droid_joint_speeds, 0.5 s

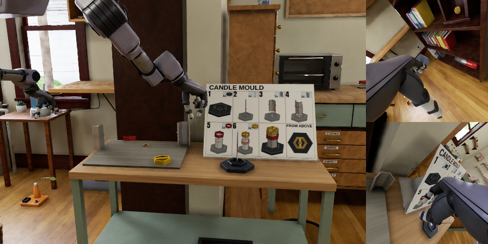R joints -39 55 99 1 -40 66, 305 -595 169, -7 -18 -98, 89 -46 2, 12, tips 15 27 125, 22 64 126, 5 44 74, -11 40 66, -27 38 59. L joints -30 -10 111 -6 -44 -5, 299 223 95, 0 0 -100, -100 0 0, 96, tips 15 12 123, 26 -105 124, 5 -106 125, -16 -106 122, -40 -102 103. Torso joints 658. Base. Camera -806 -1152 443, 85 47 -24, 48 -88 -2

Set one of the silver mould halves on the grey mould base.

[0.57, -0.53, -0.06, 0.57, 0.05, -1.23, 0.93, 0.000, 0.000, 0.000, -0.001, -0.004, 0.000, 0.000, 0.001, 0.003, 0.000, 0.000, 0.000, 0.000, 0.000, 0.000, 0.00, 0.00, 0.00, 0.00, 0.00, 0.00, 0.00, 0.000, 0.000, 0.000, 0.000, 0.000, 0.000, 0.000, 0.000, 0.000, 0.000, 0.000, 0.000, 0.000, 0.000, 0.000, 0.000, 0.000, 0.000, 0.000]
